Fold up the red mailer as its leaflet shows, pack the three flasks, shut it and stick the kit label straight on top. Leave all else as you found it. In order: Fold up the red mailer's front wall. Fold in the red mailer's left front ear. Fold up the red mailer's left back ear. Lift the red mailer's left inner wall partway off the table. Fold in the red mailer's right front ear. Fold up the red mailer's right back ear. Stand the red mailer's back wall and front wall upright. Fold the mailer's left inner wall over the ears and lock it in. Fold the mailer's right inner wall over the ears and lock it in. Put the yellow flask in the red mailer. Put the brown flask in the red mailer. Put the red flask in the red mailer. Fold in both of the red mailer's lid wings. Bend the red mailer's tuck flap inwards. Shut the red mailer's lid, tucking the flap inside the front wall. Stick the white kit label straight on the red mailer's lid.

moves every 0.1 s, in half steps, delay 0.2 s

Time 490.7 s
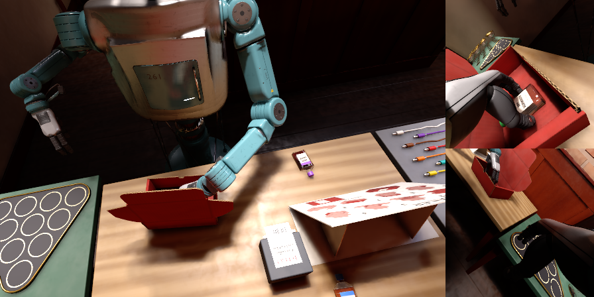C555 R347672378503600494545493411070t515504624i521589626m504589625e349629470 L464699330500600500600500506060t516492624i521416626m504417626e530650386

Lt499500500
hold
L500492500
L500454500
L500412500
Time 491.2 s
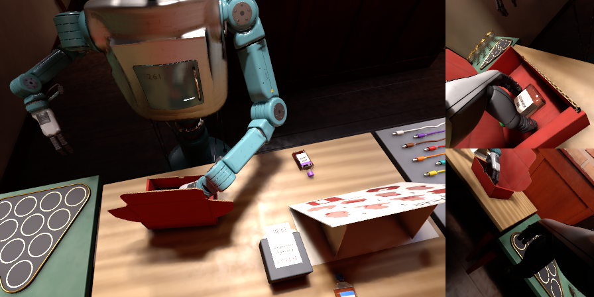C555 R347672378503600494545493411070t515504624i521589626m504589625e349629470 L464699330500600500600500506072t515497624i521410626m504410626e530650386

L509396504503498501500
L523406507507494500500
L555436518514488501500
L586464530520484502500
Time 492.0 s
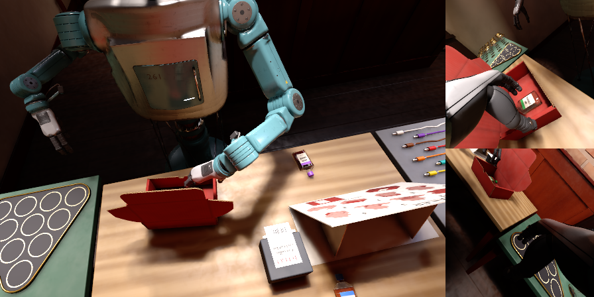C555 R347672378503600494545493411070t515504624i521589626m504589625e349629470 L484674338497599512599501517072t515497625i521410626m504410626e550643392

L607498541507496500500
L605498539507496500500
L604500540505496501500
L604500540505496501500
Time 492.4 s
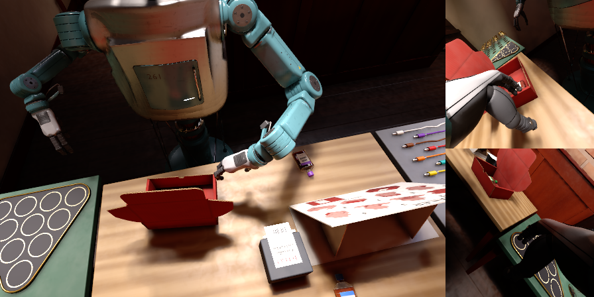C555 R347672378503600494545493411070t515504624i521589626m504589625e349629470 L506674347495598517598501522072t515497625i521410626m504410626e564637406

L604500540505496501500
L605498539506496499500
L605498539
L604498540504498500500
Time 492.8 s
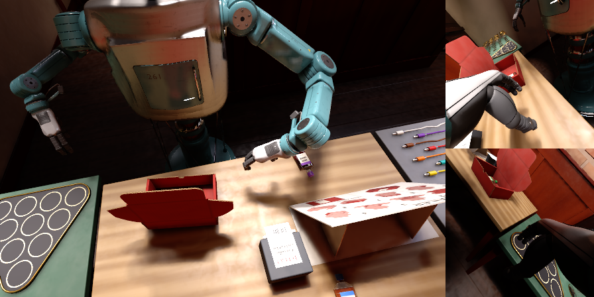C555 R347672378503600494545493411070t515504624i521589626m504589625e349629470 L528674356493598520597501525072t515497625i521410626m504410626e574627418

L605500542504496500500
L605502542504496500500
L604510540504498500500
L594518536504498500500
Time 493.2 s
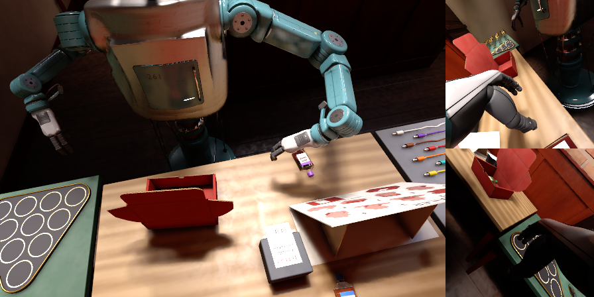C555 R347672378503600494545493411070t515504624i521589626m504589625e349629470 L554673366493597523596501528072t515497625i521410626m504410626e579617427

L558516523
hold
L501500502
hold
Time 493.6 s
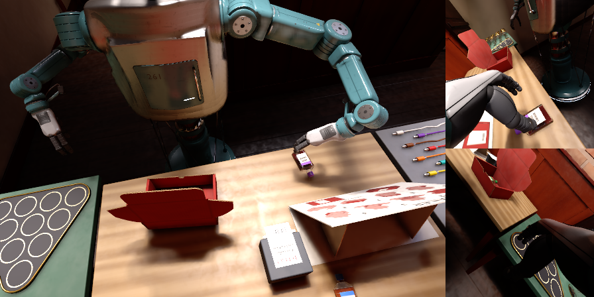C555 R347672378503600494545493411070t515504624i521589626m504589625e349629470 L567676371492597525596501529072t515497625i521410626m504410626e580614429

L500500500
hold
B501506505
B503517514
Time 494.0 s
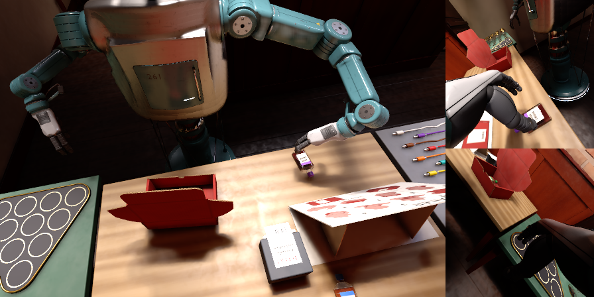C555 R347672378503600494545493411070t515504624i521589626m504589625e349629470 L567676371493597525596500529072t515497625i521410626m504410626e580614429

B504529524
B506540533
B507549541
B507556547
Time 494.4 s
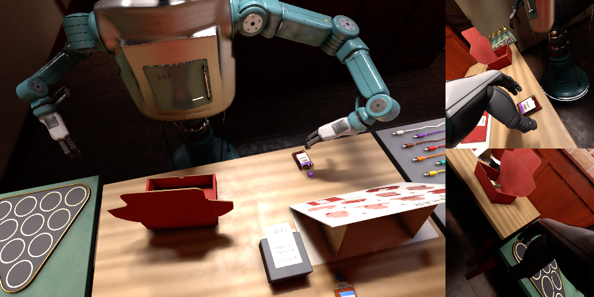C555 R366672369503600494553493415070t515504624i521589626m504589625e359629462 L586676380491597524593500536072t515497625i521410626m504410626e592614437

B507560550
B507562552
L500500500 B508563552
B508561551
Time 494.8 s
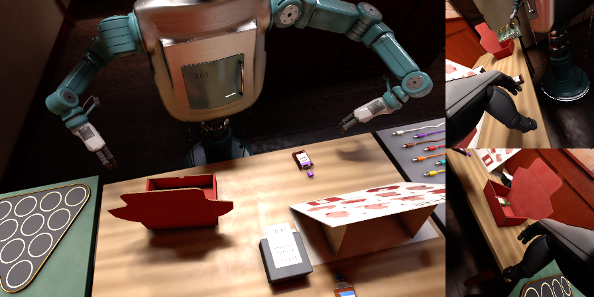C555 R401672359504600495564494423070t515504624i521589626m504589625e383629449 L617676400488597522587500549072t515497625i521410626m504410626e617614460

B507556547
B506549541
B505540534
B504530525
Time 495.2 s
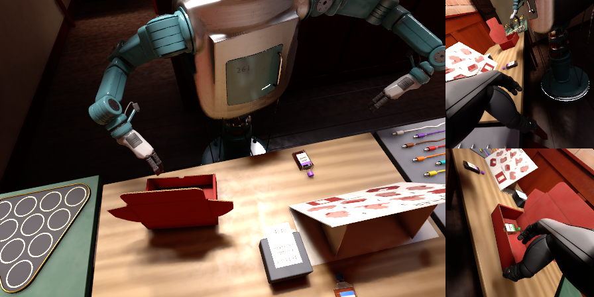C555 R442672353505600496575494434070t515504624i521589626m504589625e408629439 L649676427484597520579500562072t515497625i521410626m504410626e638614484

B503518516
B501507507
B500500506
B500499515
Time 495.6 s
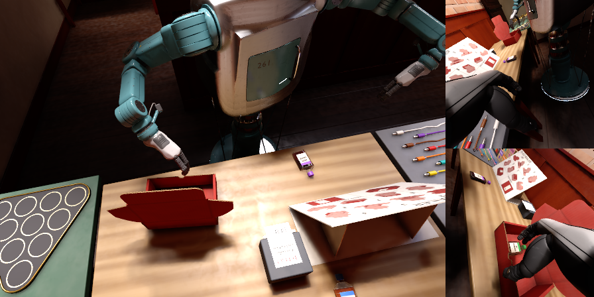C555 R453672352505600496578494437070t515504624i521589626m504589625e417629437 L656676436483597519576500565072t515497625i521410626m504410626e645614494

B501499527
B501499538
B501499548
B502500557
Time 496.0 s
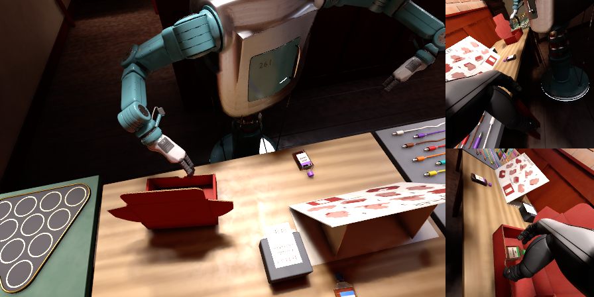C555 R460672347505600496582493443070t515504624i521589626m504589625e418629429 L657676445482597518571500571072t515497625i521410626m504410626e641614503

B502500564
B502499570
B502498574
B502498576
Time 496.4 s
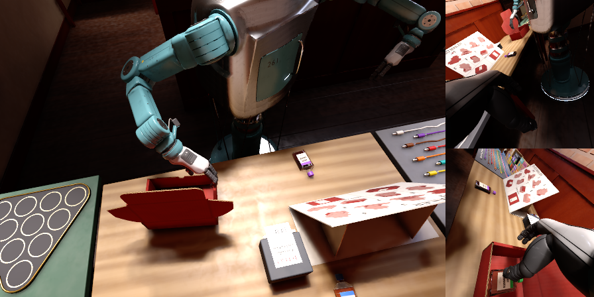C555 R484672336506600497593494463070t515504624i521589626m504589625e424629409 L654676475478597514553500585072t515497625i521410626m504410626e628614525

B502499577
B502499576
B502499573
B501499569
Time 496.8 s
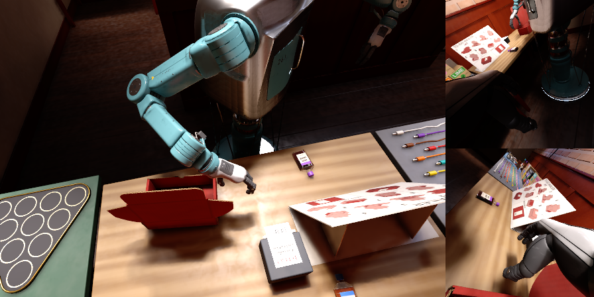C555 R508672330506600499598494483070t515504624i521589626m504589625e436629387 L646676502476597509535500594072t515497625i521410626m504410626e608614548

B501499563
B501498556
B501499547
B501499537
